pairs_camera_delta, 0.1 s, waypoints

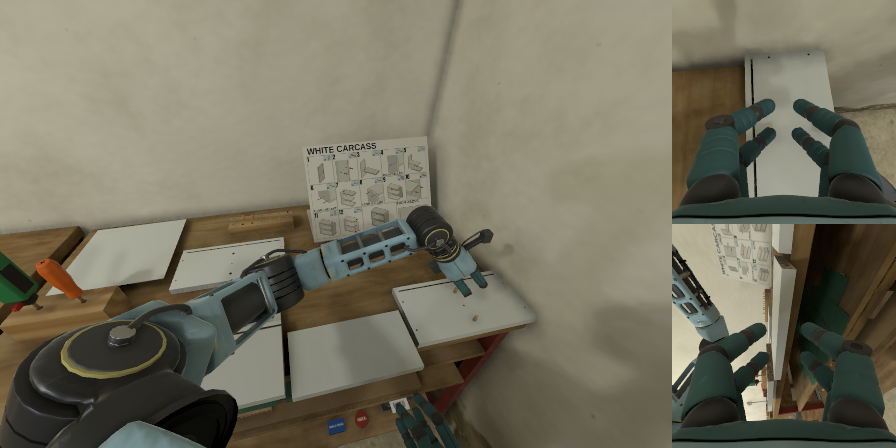R 131 333 444, -41 -43 81, 13 85 51, 35, tips 19 -26 131, 19 25 131, -19 26 131, -19 -25 131. L 315 132 597, 64 56 53, 12 61 -79, 18, tips 19 17 131, 19 -17 131, -19 -17 131, -19 17 131. Base. Head 37 38. Camera 555, 0 -79 -61

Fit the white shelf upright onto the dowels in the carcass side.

R: position x=-46 y=-8 z=-4 rotation rx=+5.5 ry=+3.7 rz=+9.9 thumb thumb_x=+0 thumb_y=+0 thumb_z=+1 index index_x=+0 index_y=+0 index_z=+0 middle middle_x=+0 middle_y=+0 middle_z=+0 ring ring_x=+0 ring_y=-1 ring_z=+0 | L: position x=+0 y=+1 z=+0 grip=-1 thumb thumb_x=+0 thumb_y=-1 thumb_z=+0 index index_x=+0 index_y=+0 index_z=+1 middle middle_x=+0 middle_y=+1 middle_z=+1 ring ring_x=+0 ring_y=+0 ring_z=+0 | base forward=-1 left=+0 turn_left=+0.0 | head pan=-0.2 tilt=+0.0
